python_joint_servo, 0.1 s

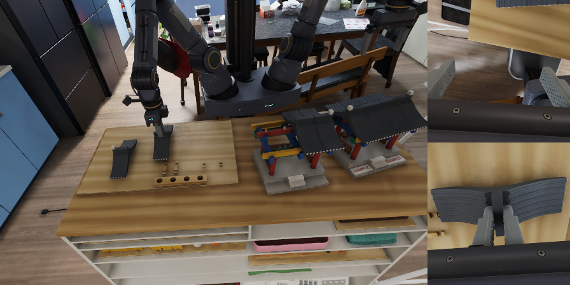R joints 52 13 22 112 -30 49 85, 339 -421 72, 0 0 -100, -99 12 0, 11. L joints 1 -5 -10 94 -20 87 -10, 340 371 287, 0 0 -100, 0 -100 0, 110. Torso joints 540. Base. Camera 1066 -274 650, -73 5 -68, 14 99 -8
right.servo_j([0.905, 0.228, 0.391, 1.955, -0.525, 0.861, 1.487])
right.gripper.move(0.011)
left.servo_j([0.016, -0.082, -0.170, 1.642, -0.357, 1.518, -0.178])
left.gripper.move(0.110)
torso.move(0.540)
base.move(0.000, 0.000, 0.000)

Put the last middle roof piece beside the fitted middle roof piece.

right.servo_j([0.840, 0.189, 0.421, 1.946, -0.501, 0.933, 1.546])
right.gripper.move(0.000)
